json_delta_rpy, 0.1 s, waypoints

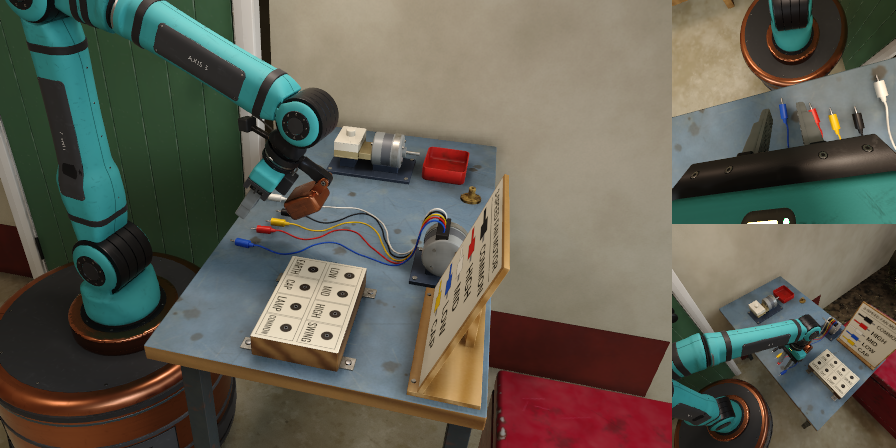R 449 -63 89, -53 -1 -85, -2 100 0, 34. Camera 870 -898 650, -24 80 -54, 95 30 2

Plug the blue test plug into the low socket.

{"arm": {"position": {"x": -2.9, "y": -9.4, "z": -29.0}, "rotation": {"roll": -0.4, "pitch": 0.1, "yaw": -0.9}}}
